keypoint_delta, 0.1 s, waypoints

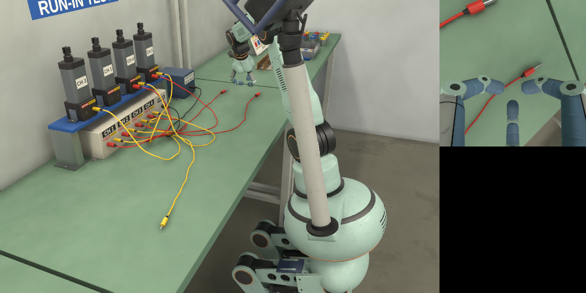R 104 553 1595, 17 91 37, 98 -19 2, 27, tips 0 -22 133, 19 11 133, -19 11 133. Base. Camera 631, -1 48 88, 100 3 0

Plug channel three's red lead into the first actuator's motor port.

R534535527511499504510497498t500500500i500500500m499501501 B500500500
